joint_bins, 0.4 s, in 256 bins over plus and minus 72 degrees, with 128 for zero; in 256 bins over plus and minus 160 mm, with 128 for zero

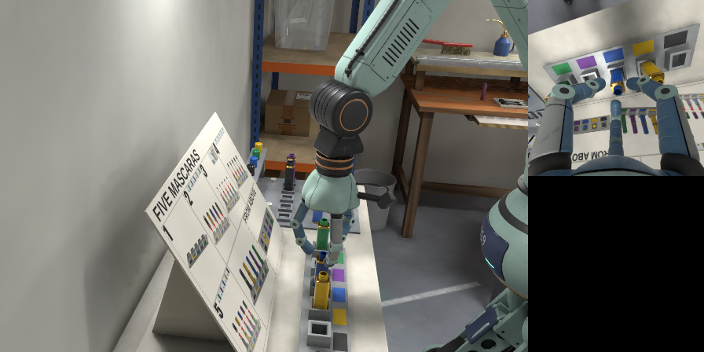R joints -27 29 109 -6 35 -15, 408 216 90, 1 0 -100, 68 73 0, 36, tips 0 -26 147, 23 13 147, -22 13 146. Torso joints 280. Base. Camera 430 977 559, 10 -91 -41, -99 -13 4

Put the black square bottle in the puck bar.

144 116 131 132 136 108 64 128 128 128 128 128 128 128 128 128 128 128 128 128
